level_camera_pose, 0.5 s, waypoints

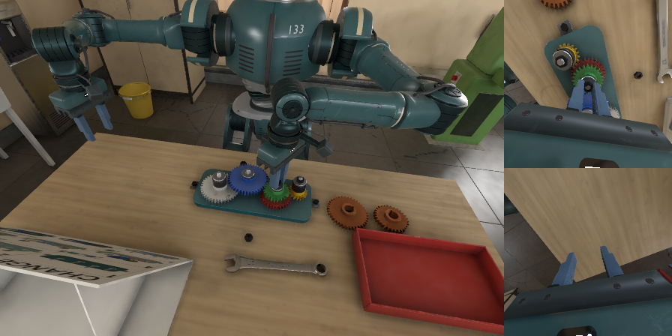R -387 382 525, 0 100 1, -40 1 -92, 46. L 73 421 397, 0 100 0, -67 0 -74, 16. Base. Camera 502, 2 69 72, 100 -3 0
R403595381500600501460501408046 L518605349500600500433500426016 B500500500

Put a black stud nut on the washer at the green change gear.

L518606349500600501400500509009 B499500500
